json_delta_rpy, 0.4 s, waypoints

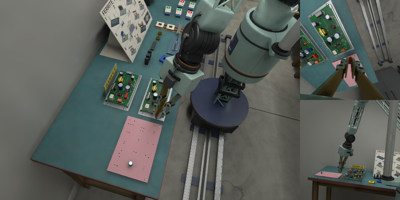R 438 646 91, 18 26 -95, -84 54 -1, 10. Base. Camera 418 1045 772, 9 -54 -84, -96 -28 7

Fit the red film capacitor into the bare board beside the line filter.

{"arm": {"position": {"x": 0.7, "y": -39.2, "z": -4.8}, "rotation": {"roll": 2.7, "pitch": -0.4, "yaw": 16.6}, "grip": 0.00}, "base": {"forward": -0.1, "left": -0.1, "turn_left": 0.0}}
